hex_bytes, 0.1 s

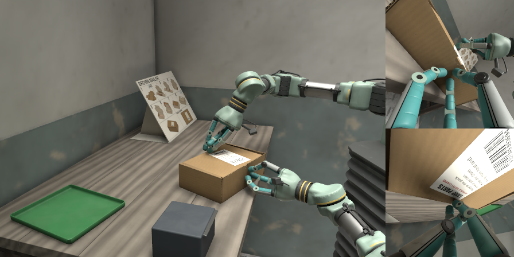R 67 369 1003, -49 86 -10, -49 -36 -79, 27, tips 0 34 130, 3 13 152, -15 8 156. L 186 420 898, -76 0 65, 0 -100 0, 14, tips 0 15 147, 13 -7 146, -13 -7 146. Base. Camera 1286, 0 29 96, 100 0 0

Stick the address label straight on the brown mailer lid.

8157F980C800800800B8A80080080081C8017FF800800800800800800800800800E6A800800800800800800800800800800800800
